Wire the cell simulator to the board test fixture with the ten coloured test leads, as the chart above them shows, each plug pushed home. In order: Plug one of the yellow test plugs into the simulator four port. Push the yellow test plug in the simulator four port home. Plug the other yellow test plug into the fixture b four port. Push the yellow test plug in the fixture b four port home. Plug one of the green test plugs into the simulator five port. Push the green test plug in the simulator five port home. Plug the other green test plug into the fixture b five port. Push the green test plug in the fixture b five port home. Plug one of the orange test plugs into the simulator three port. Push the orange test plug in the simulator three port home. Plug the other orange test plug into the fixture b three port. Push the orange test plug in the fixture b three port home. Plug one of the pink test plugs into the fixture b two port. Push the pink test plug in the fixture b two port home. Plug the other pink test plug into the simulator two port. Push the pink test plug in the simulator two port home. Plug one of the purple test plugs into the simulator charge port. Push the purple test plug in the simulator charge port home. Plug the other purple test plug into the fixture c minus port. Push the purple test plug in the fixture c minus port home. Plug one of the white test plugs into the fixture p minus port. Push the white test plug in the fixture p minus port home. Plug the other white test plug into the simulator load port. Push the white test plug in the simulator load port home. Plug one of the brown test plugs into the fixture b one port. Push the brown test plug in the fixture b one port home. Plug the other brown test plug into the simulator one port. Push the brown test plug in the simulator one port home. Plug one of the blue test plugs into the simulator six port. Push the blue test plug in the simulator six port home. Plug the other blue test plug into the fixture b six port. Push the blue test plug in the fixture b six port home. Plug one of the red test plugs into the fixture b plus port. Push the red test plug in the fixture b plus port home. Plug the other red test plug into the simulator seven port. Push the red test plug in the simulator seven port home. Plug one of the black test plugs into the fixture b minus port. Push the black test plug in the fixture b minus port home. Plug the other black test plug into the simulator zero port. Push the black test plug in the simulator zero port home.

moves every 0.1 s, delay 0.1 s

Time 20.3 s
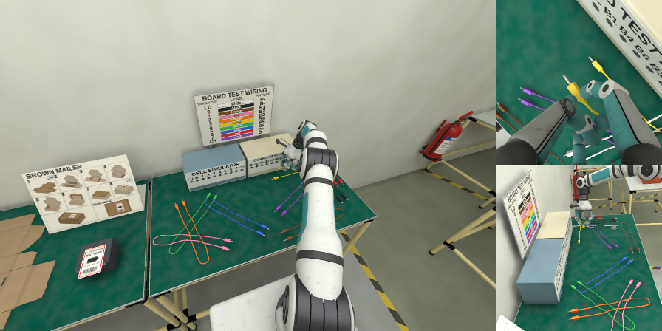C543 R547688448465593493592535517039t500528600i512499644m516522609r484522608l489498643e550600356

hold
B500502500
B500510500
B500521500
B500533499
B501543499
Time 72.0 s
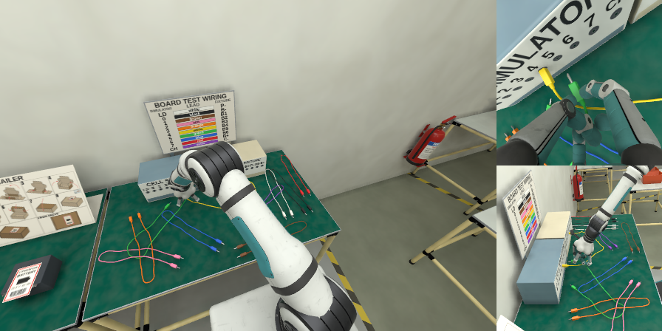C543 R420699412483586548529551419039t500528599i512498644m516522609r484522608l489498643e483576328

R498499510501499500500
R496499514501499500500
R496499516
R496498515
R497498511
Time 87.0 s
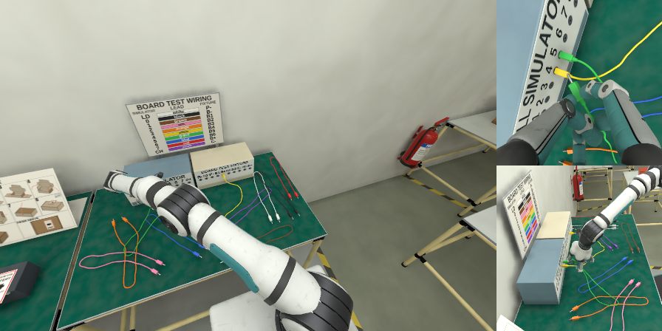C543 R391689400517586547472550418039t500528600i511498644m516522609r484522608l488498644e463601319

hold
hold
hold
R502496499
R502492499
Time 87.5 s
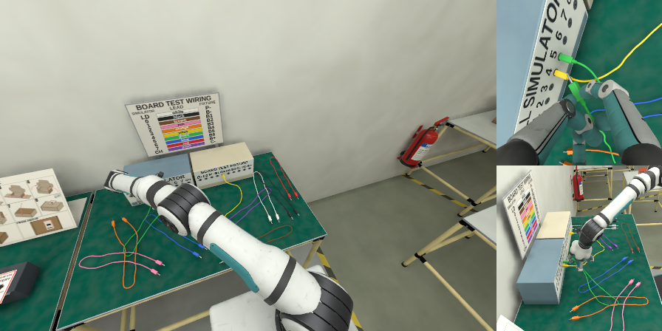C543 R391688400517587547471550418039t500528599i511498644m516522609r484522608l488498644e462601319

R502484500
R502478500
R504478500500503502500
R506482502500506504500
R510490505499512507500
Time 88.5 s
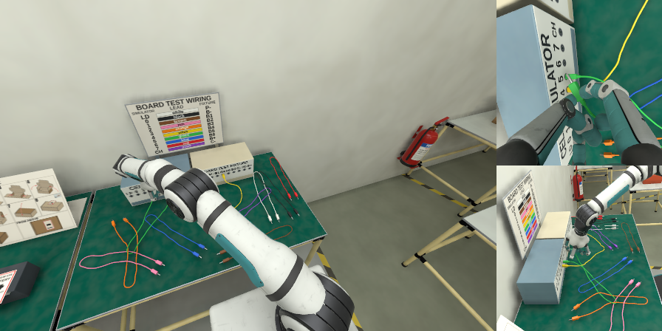C543 R399680406513591539429536439039t500528599i511498644m516522609r484522608l488498644e469590323

R531504513497544522500
R532502513497545522500
R532501513497546521500
R532501512496547520500
R533500512495547520500
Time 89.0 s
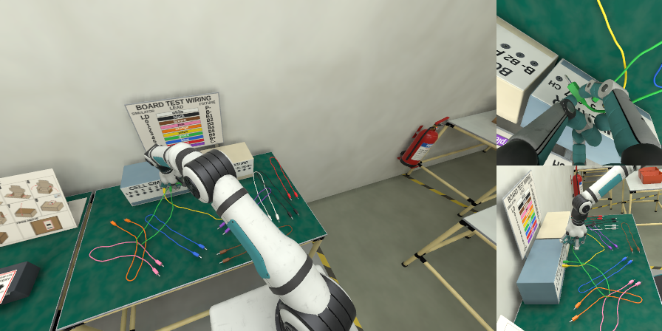C543 R416683414500596527403494524039t500528600i511497644m516522609r484522608l488499644e482580330

R534499512495548519500
R535498511495549519500
R534498510495549518500
R535497509494549518500
R536497509494549518500
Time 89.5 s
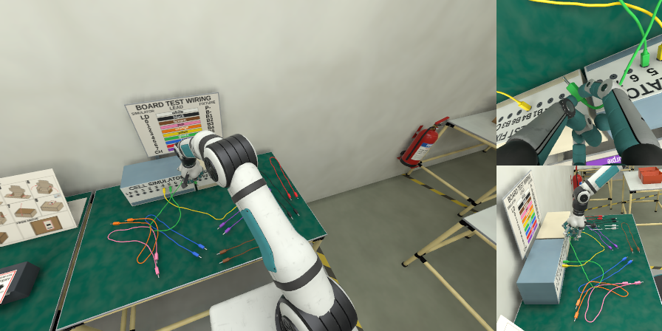C543 R432683420490597523458475587039t500528599i511496644m516522609r484522608l488500644e491573332

R538496509494549518500
R538496508493550518500
R539495507492550518500
R540495506492550518500
R541495506493551518500
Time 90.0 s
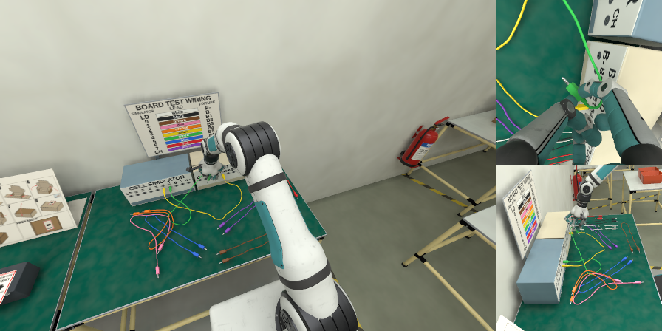C543 R453681425478594526561492579039t500528599i511496644m516522609r484522608l488500644e506564333

R542496505493551518500
R544495503493550518500
R545495502493550518500
R546495500493551519500
R546496499493551519500
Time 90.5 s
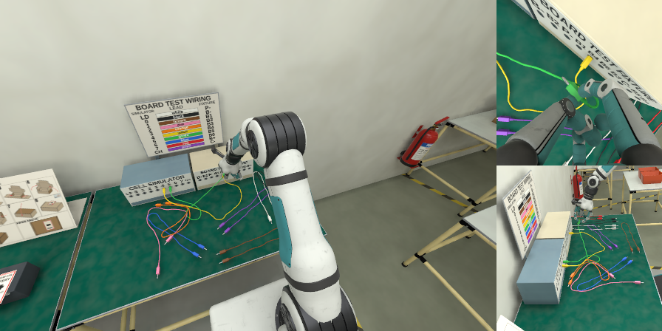C543 R474679428476591535597525503039t500528600i511496644m516522609r484522608l488500644e515558331

R545497499494548519500
R541501499495544518500
R534508501496537514500
R526514505497530511500
R516520510498520508500
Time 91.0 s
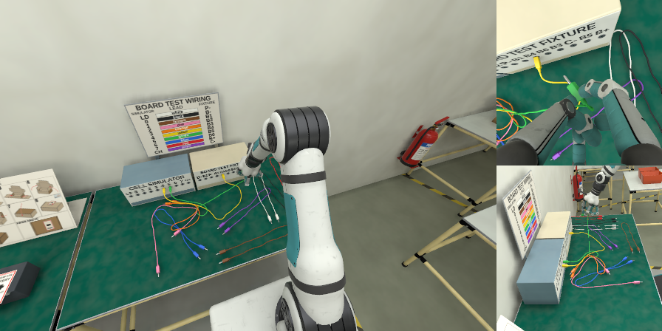C543 R497681429480587545548549427039t500528599i511497644m516522609r484522608l489499644e524555330

R508524513499512505500
R501525514500506502500
R497524514
R496522512
R497518510
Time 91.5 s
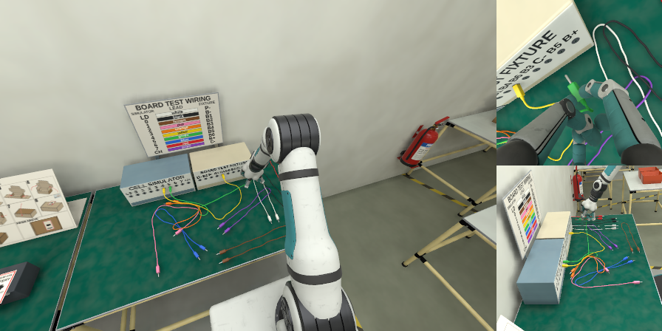C543 R500693436482587547531550419039t500528600i511497644m516522609r484522608l489499644e523564338

R498511506
R499505503
hold
hold
hold
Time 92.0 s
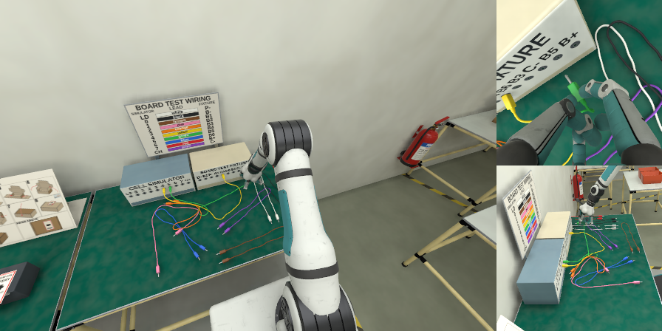C543 R498699439482587547532550419039t500528599i511497644m516522609r484522608l489499644e522569342

R501499499500501501500
hold
R501499499500500500500
hold
R500499500500501501500
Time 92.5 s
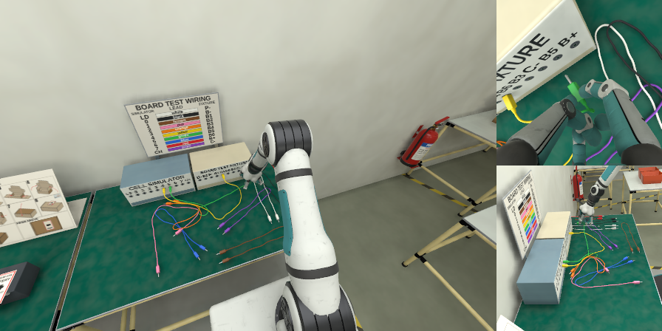C543 R498699439482587547531550419039t500528600i511497644m516522609r484522608l489499644e522569342

R500500501500504502500
R499500504501507502500
R497500508501508502500
R496500511501506502500
R495499514500503501500
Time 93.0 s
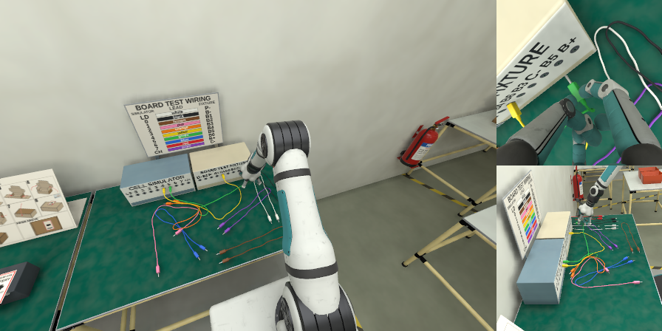C543 R497699442484586549521551417039t500528599i511497644m516522609r484522608l489499644e520571344

R496498515
R497498514
R498498509
R498497506
R499500504
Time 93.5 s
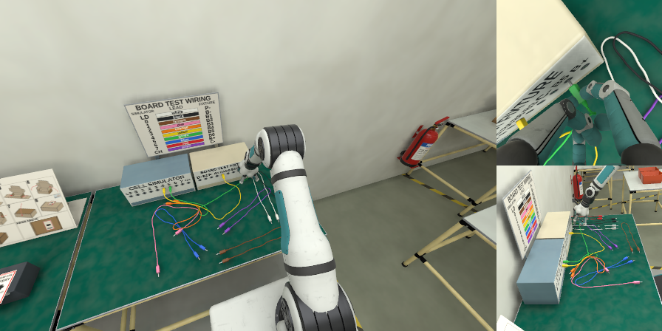C543 R495699449484586549520551416039t500528600i511500643m516522609r484522608l489501643e519575346

R500501502
hold
R501499499
R501498498
hold
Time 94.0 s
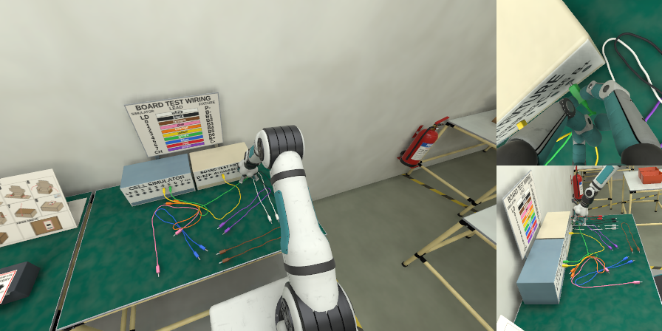C543 R495699449484586549520551416039t500528599i511499643m516522609r484522608l489501643e519575346

hold
hold
Ri506498500l494498500
hold
Ri506498500l494498500
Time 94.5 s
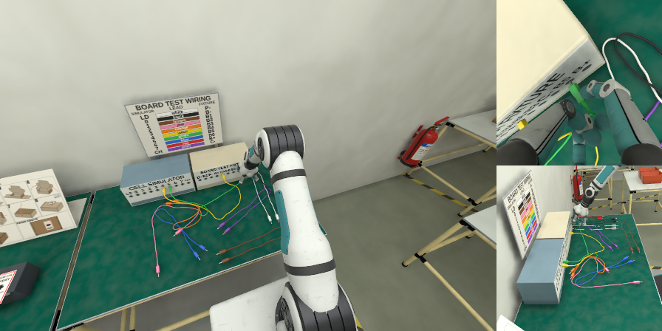C543 R495699449484586549520551417039t500528599i513499643m516522609r484522608l487500643e519575346

Ri506498500l494497500
Ri504497502l496496502
Ri501498503l499496503
Ri498499502l502498502
Ri498499502l502499501
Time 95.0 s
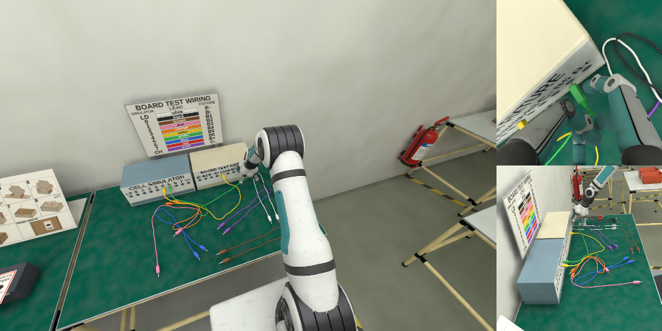C543 R495699449484586549520551417039t500528600i519495646m516522609r484522608l481495646e519575346

hold
hold
Ri499500500l501500501
hold
R501500499
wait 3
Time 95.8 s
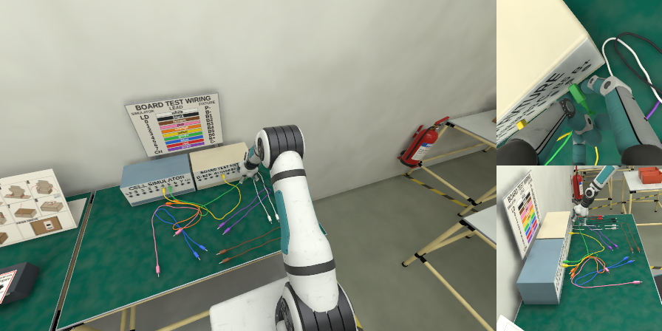C543 R495699449484586549520551417039t500528600i517494647m516522609r484522608l483495647e519575346

R501499498
R502500496500498500500
R503501493499496500500
R505501491499494500500
R504500492499495500500
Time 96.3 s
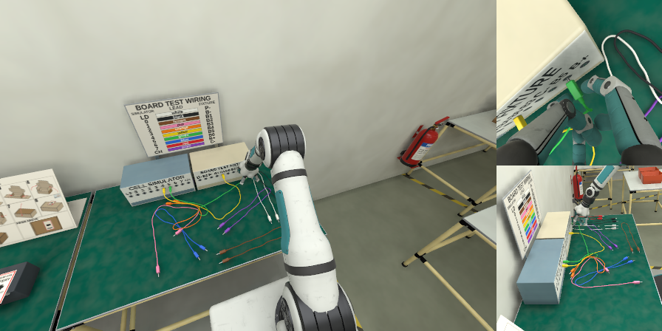C543 R496700446482586547524551417039t500528599i517494646m516522609r484522608l483495647e521574345

R503500495499497500500
hold
hold
hold
Ri490503496l511503495
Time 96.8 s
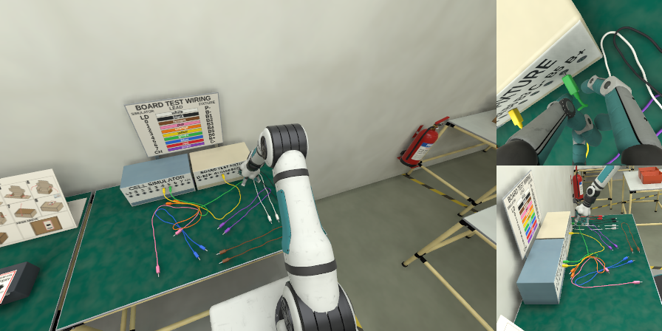C543 R496700445481587546527550417039t500528600i517494646m516522609r484522608l483495647e521574345

Ri487504493l513504493
Ri487504493l513504493
Ri488504492l512503492
Ri488503492l512503492
Rl512502492
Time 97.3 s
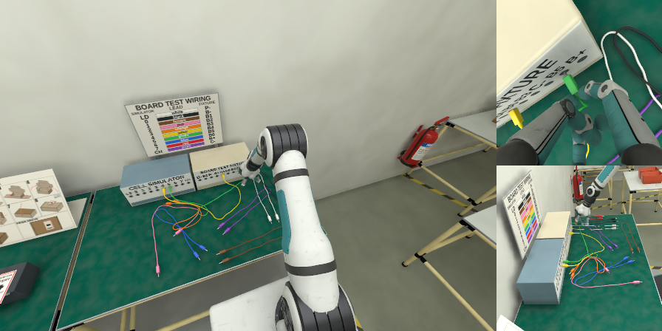C543 R496700445481587546527550417039t500528599i510498643m516522609r484522608l490498643e521574345

R501499498i488502492
hold
hold
R500499501
R500498504
R499497507
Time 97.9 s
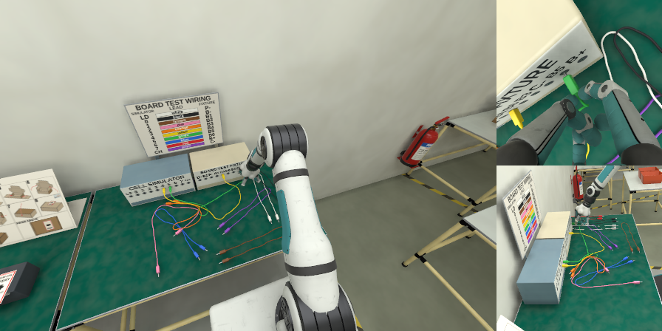C543 R496700446481587546526550417039t500528600i510499642m516522609r484522608l490499643e521574346

R498498509
R497498510
R497497510
R498496510i488495494l512495494
R498496509i489493495l512493495
